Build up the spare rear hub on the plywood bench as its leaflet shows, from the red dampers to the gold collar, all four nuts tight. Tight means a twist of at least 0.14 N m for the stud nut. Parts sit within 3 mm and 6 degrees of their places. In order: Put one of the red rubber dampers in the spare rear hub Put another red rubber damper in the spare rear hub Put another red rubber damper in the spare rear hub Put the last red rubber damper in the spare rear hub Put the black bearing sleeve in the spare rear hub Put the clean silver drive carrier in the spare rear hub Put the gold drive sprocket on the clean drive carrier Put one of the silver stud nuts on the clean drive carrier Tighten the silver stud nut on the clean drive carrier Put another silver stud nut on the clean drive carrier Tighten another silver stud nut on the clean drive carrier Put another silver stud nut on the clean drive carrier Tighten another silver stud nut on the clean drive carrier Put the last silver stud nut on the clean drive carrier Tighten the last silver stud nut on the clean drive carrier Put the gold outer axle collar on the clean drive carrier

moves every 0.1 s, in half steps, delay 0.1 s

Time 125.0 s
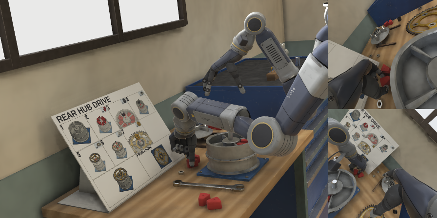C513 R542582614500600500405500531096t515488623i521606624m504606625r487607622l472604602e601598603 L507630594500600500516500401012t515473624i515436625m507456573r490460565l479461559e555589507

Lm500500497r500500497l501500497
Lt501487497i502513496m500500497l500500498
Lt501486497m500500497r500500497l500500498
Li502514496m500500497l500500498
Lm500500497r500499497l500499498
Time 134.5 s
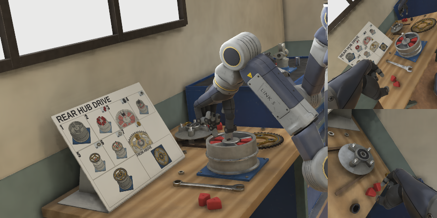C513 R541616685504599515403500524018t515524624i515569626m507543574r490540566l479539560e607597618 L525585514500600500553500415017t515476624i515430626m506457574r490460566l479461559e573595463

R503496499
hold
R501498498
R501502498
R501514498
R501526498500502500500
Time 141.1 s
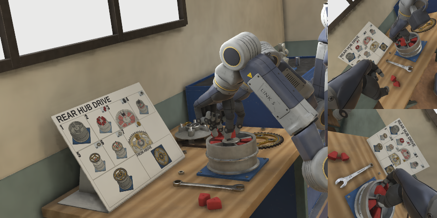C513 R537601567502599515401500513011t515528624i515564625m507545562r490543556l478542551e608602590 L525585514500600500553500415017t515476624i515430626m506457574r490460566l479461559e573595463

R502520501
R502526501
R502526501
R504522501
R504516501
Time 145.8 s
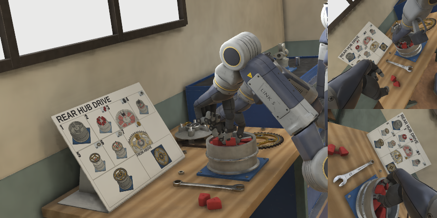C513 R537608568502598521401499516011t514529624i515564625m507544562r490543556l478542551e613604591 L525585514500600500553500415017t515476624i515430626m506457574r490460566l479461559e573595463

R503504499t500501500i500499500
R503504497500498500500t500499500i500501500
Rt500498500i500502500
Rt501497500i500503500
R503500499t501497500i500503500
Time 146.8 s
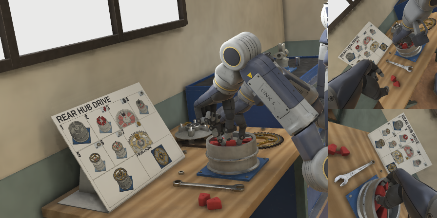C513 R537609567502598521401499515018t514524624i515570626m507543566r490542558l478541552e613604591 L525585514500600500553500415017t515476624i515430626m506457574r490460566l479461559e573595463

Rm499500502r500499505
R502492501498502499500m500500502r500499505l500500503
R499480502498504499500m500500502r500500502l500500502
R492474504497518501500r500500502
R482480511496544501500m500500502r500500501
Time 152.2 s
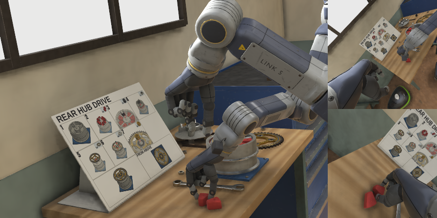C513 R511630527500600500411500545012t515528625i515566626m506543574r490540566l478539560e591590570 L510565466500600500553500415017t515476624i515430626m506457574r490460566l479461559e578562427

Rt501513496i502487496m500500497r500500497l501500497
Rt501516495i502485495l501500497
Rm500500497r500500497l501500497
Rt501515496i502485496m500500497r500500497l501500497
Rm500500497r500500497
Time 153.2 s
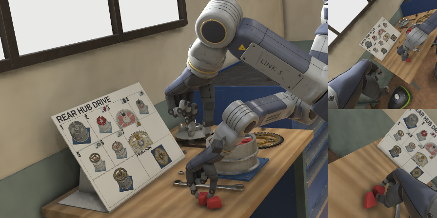C513 R511629527500600500411500545010t515529624i515565626m507544566r491541558l479540553e591590570 L509565466500600500553500415017t515476624i515430626m506457574r490460566l479461559e578562427

R526462498r499501498l500501499
R551458498500498500500
R576458505500494500500m500501499
R597460518500492500500r500502499l500501499
R607462532501490498500
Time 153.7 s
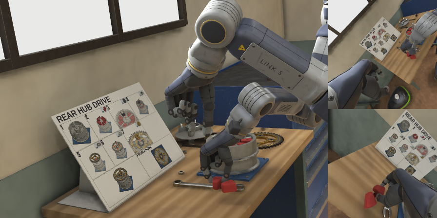C513 R524619527499600500410499543010t515529624i515565626m507544563r490542556l479541551e595594572 L509565466500600500553500415017t515476624i515430626m506457574r490460566l479461559e578562427

R608462547501488498500
R604464561501488498500
R595466575501486498500
R588466583501486498500
R576468593503486499500
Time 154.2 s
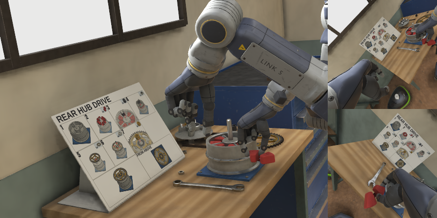C513 R551609543499600499405500532011t515529624i515565626m507545563r490543556l478542551e612603584 L510565466500600500553500415017t515476624i515430626m506457574r490460566l479461559e578562427

R562470603503484499500
R540474611501484498500
R516478615501486498500
R485482613502488501500
R456488605502490501500
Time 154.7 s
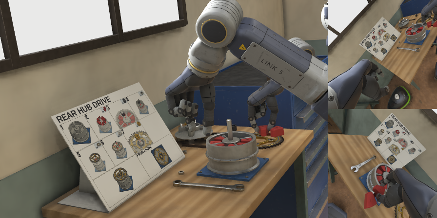C513 R561602572500600500402500518011t515529624i515565626m507545563r490543556l478542551e633607594 L510565466500600500553500415017t515476624i515430626m506457574r490460566l479461559e578562427

R433494591500492500500
R421498577500494500500
R430500556
R447500537
R473500518501500503500
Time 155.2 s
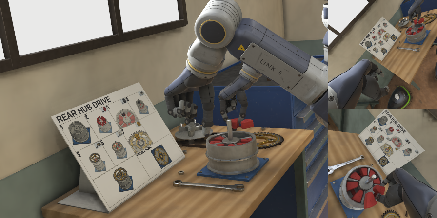C513 R543601592501600499401501513011t515529624i515565626m507545563r490543556l478542551e622606593 L509566466500600500553500415017t515476624i515430626m506457574r490460566l479461559e578562427

R494498506
hold
hold
R504504499499500504500
R504508499500500506500
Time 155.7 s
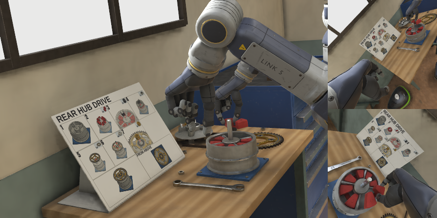C513 R540601594500600500401500513011t515529624i515565626m507545563r490543556l478542551e619605593 L510565466500600500553500415017t515476624i515430626m506457574r490460566l479461559e578562427

R504516499501502504500
R503526499
R503528499499500502500
R504524501
R504520501
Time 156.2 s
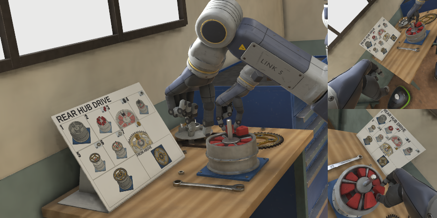C513 R541607593497600500401497513011t515529624i515565626m507545563r490543556l478542551e626606592 L510565466500600500553500415017t515476624i515430626m506457574r490460566l479461559e578562427

R502514501
R502508501
hold
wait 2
Rt501507498i501492498
Rt500501500i500499500
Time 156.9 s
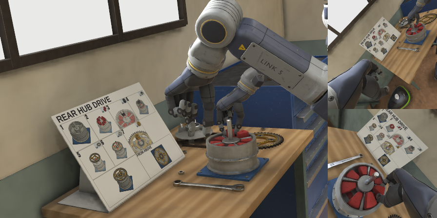C513 R541609593496600500401497513011t515529624i515565626m507545563r490543556l478542551e630606592 L509565466500600500553500415017t515476624i515430626m506457574r490460566l479461559e578562427

Rt500498500i500501500
Rt500498500i500503500
Rt500497500i500504500
Rt500496500i500504500m500500502r500499502l500499501
Rt500497500m500499506r500497503l500498505
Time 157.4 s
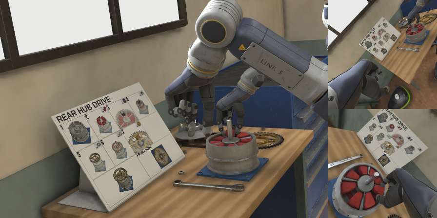C513 R541609593496600500401497513016t515526624i515568626m507545563r490543556l478542551e629606592 L509565466500600500553500415017t515476624i515430626m506457574r490460566l479461559e578562427

Rt500499500m500500506r500499505l500499504
Rm499500506r500499503l501498504
Ri500499500m500500502r500500502l501499504
R502498501m500500502r500499505l501499504
Rm500500502
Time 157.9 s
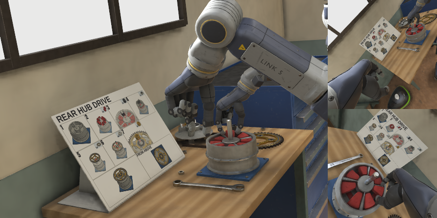C513 R541609593496600500401497513019t515524624i515571626m506544571r490541561l479539556e629606592 L509565466500600500553500415017t515476624i515430626m506457574r490460566l479461559e578562427

R504492501500502500500r500499503
R506478502500504500500m500500502r500500502l500500501
R511474498499522497500m500500502r500500501
R521482494499548496500i500500499
R526496492499556496500
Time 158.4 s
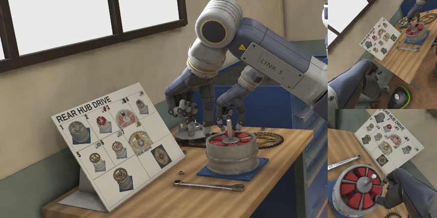C513 R541606593497600500402497521018t515524624i515570626m507544573r490540566l479539560e627606592 L509565466500600500553500415017t515476624i515430626m506457574r490460566l479461559e578562427

R522512493501548498500
R516522497501530498500
R508522501499512497500
R504514501
R501506503
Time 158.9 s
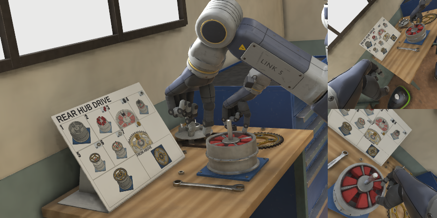C513 R546609591500600500415500553018t515524624i515570625m506544574r490540566l479539560e628606592 L510565466500600500553500415017t515476624i515430626m506457574r490460566l479461559e578562427

hold
R502500501
hold
R504492501
R503478503500502500500
R504468514499504502500
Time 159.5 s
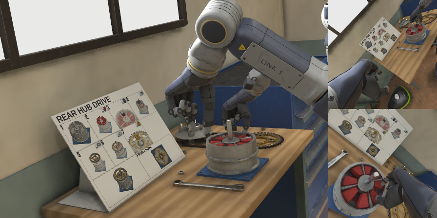C513 R546609591500600500415500553018t515524624i515570625m506544574r490540566l479539560e628606592 L510565466500600500553500415017t515476624i515430626m506457574r490460566l479461559e578562427

R504464533499508502500
R509472560497516503500
R513486587494524504500
R516500607492528506500
R517508618491530508500
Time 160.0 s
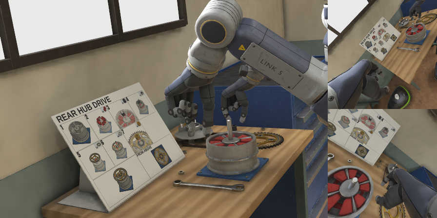C513 R547602604497600497423500563018t515524624i515570625m506544574r490540566l479539560e624606592 L509565466500600500553500415017t515476624i515430626m506457574r490460566l479461559e578562427

R516514620493532508500
R516520620495532509500
R516522620495532509500
R519524618495534509500
R519526618497534509500
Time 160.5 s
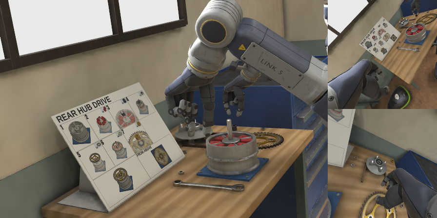C513 R550606636489599492444501583018t515524624i515570625m506544574r490540566l479539560e625606593 L510565466500600500553500415017t515476624i515430626m506457574r490460566l479461559e578562427

R517526618499532510500
R516528613499530510500
R515530604499528510500
R513530587499524508500
R508524564500518506500
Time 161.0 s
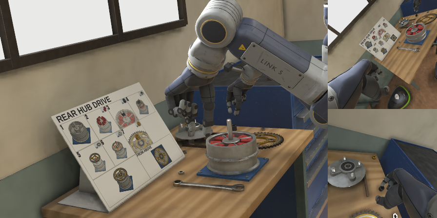C513 R554614667478597493471500596018t515524624i515570625m506544574r490540566l479539560e619605597 L509565466500600500553500415017t515476624i515430626m506457574r490460566l479461559e578562427

R504516537501512503500
R504506514
R501500503
hold
hold
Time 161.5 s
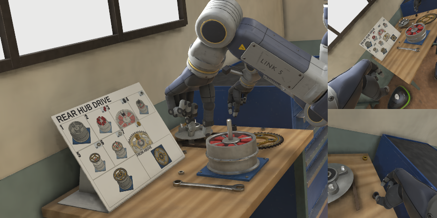C513 R555618677475597495480500598018t515524624i515570625m506544574r490540566l479539560e617605599 L510565466500600500553500415017t515476624i515430626m506457574r490460566l479461559e578562427

R502500501499500502500
R502502501
R503514499
R501528498
R499538497
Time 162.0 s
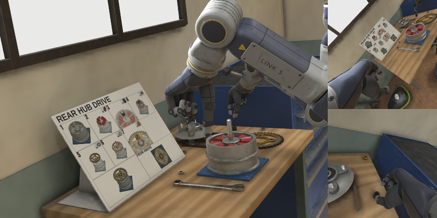C513 R555620676474597495480500598018t515524624i515570625m506544574r490540566l479539560e617605598 L510565466500600500553500415017t515476624i515430626m506457574r490460566l479461559e578562427

R501542498
R503540499
R502534501
R502524501
R502516501
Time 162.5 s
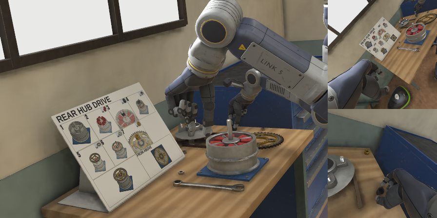C513 R555630676474597495480500598018t515524624i515570625m506544574r490540566l479539560e621606596 L510565466500600500553500415017t515476624i515430626m506457574r490460566l479461559e578562427

R502508501
hold
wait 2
Rt500505500i500496500
hold
Rt500505500
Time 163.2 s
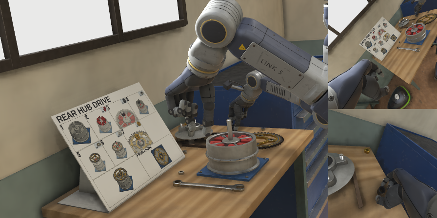C513 R555632676474597495480500598017t515525625i515569625m506544574r490540566l479539560e622606595 L510565466500600500553500415017t515476624i515430626m506457574r490460566l479461559e578562427

Rt500505500i500496500
Rt500504500
Rt500502500i500496500
Rt500503499i500498499
Rt501508497i501494498m500500498r500500498l500501498
Rt501512496i502490497m500500497r500500497l501500497
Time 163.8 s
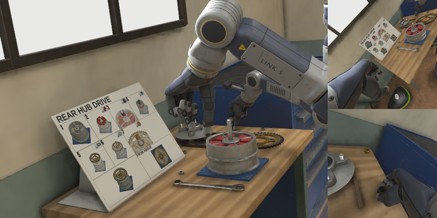C513 R555632676474597495480500598009t515530625i515565625m506544574r490540566l479539560e622606595 L510565466500600500553500415017t515476624i515430626m506457574r490460566l479461559e578562427

Rm500500497r500500497l501501497
Rm500500497r500500497l501501497
R502494501t501509498m500500497r500500497
R502486501i501489497m500500497r500500497l500500498
R501474496m500500497r500500497l500500498
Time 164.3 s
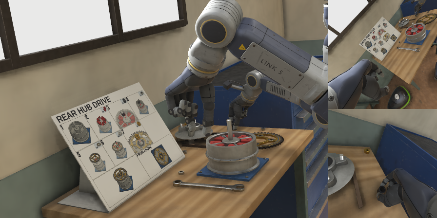C513 R555631676474597495480500598008t515532624i516565625m507544569r490540561l479540555e622606595 L510565466500600500553500415017t515476624i515430626m506457574r490460566l479461559e578562427

R501460490500496500500
R498448470500490500500t501510497i501491497m500500497r500501497l500501498
R492442442500482500500
R486442417500472500500m500500497l500501498
R484444399498466499500m500501498r499501499
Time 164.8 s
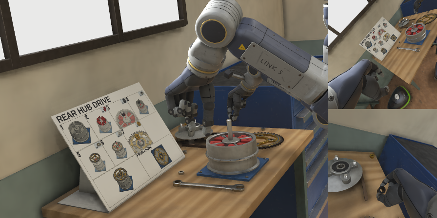C513 R553618666475597493470499595008t515532624i515564625m507544565r490541557l478541552e622606595 L510565466500600500553500415017t515476624i515430626m506457574r490460566l479461559e578562427

R481448388498464499500
R481452382498462499500
R480454379498460499500r500502499
R480458379498460499500
R480460379500460500500
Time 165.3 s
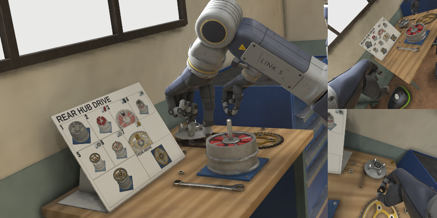C513 R548605635479597485439500580008t515532624i515564625m507545563r490542556l478541551e626606593 L510565466500600500553500415017t515476624i515430626m506457574r490460566l479461559e578562427

R480460379500460500500
R480460379498460499500
R480462379497460501500
R479466381497462501500
R482470386498464499500
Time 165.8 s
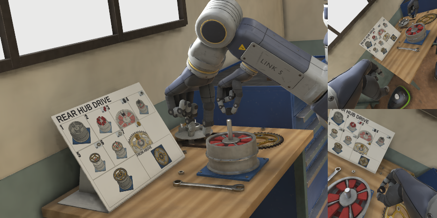C513 R542594601486597479415499552008t515532624i515564625m507545563r490543556l478541551e622606593 L509565466500600500553500415017t515476624i515430626m506457574r490460566l479461559e578562427

R484476404498468499500
R488486428498476499500
R495494458498486499500
R501498484499494502500
R503498497499498502500
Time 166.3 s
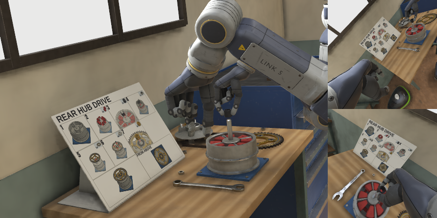C513 R539590581492597476405500532008t515532624i515564625m507545563r490543556l478541551e613604592 L509565466500600500553500415017t515476624i515430626m506457574r490460566l479461559e578562427

hold
hold
R501502503
R502506501
R504512499
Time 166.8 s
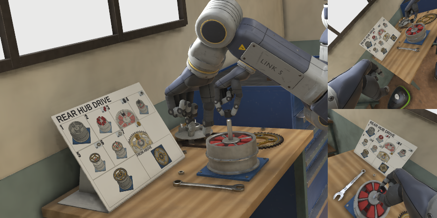C513 R539591581492597476405500532008t515532624i515564625m507545563r490543556l478541551e613604592 L509565466500600500553500415017t515476624i515430626m506457574r490460566l479461559e578562427

R504518499
R504524501
R504530501
R502538501
R501544503
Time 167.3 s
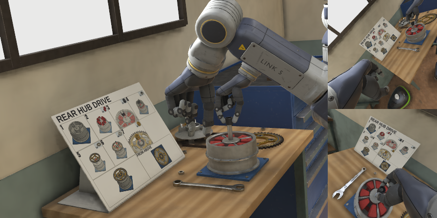C513 R539597580492597476405500532008t515532624i515564625m507545563r490543556l478541551e620605592 L510565466500600500553500415017t515476624i515430626m506457574r490460566l479461559e578562427

R503542503
R504538501
R504530501
R502518501t499509497
R502508501
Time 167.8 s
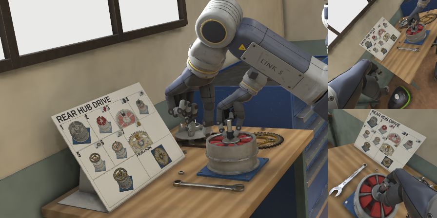C513 R539608580492597476405500532008t516532624i515564625m507545563r490543556l478541551e629606592 L510565466500600500553500415017t515476624i515430626m506457574r490460566l479461559e578562427

hold
hold
hold
Rt501505499i501495499
Rt501500500i500499500
Rt500498500i500502500
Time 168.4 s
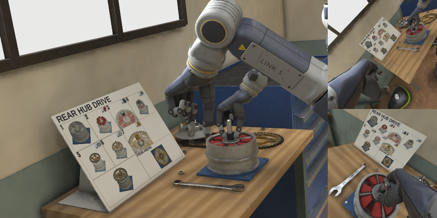C513 R539608580491597476405500532008t514532624i515564625m507545563r490543556l478541551e630607592 L509565466500600500553500415017t515476624i515430626m506457574r490460566l479461559e578562427

Rt500497500i500503500
Ri500503500
Rt500497500m500500501
Rt500496500m500499505r500499502l500499504
Rm500498507r500498506l500499503
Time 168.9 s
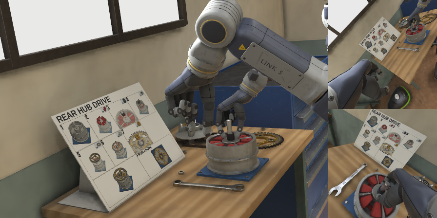C513 R539608580491597476405500532014t514528624i515568625m507545563r490543556l478541551e630607592 L510565466500600500553500415017t515476624i515430626m506457574r490460566l479461559e578562427

Ri500501500m500499507r500499504l501498506
Rt501498500m500500502r500499506l501499504
R501490503m500500502r500499505l500500503
R501478503m499500502r500498503l500500502
R504464501r500500502
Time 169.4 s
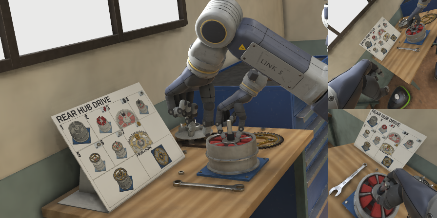C513 R539607580491597476405500532018t515524624i515570625m507544570r490541564l479540558e630606592 L510565466500600500553500415017t515476624i515430626m506457574r490460566l479461559e578562427

R504450501m500500502r500500501
R501444504500498500500m500500502l501500501
R497444514501496498500
R492454537503488499500
R482468566507480498500
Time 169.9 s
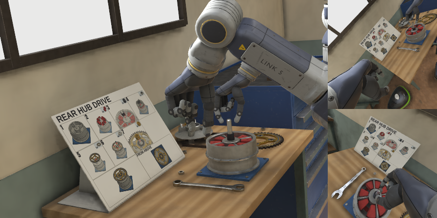C513 R539595582492597476405500531018t515524624i515570625m506543574r490540566l479539559e617605592 L510565466500600500553500415017t515476624i515430626m506457574r490460566l479461559e578562427

R473482592509472499500
R469496610509468499500
R466506617509464499500
R466512619511464499500
R468514620512464502500
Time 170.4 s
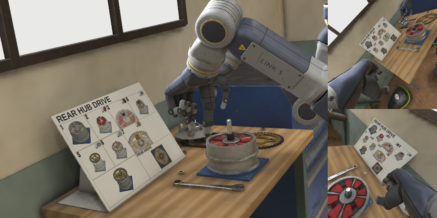C513 R531591607500598482400500504018t515524624i515570625m506543574r490540566l479539559e603600600 L509565466500600500553500415017t515476624i515430626m506457574r490460566l479461559e578562427

R468516620512464502500
R468520620511464504500
R468522618511464504500
R468524614513466506500
R470526608511466506500
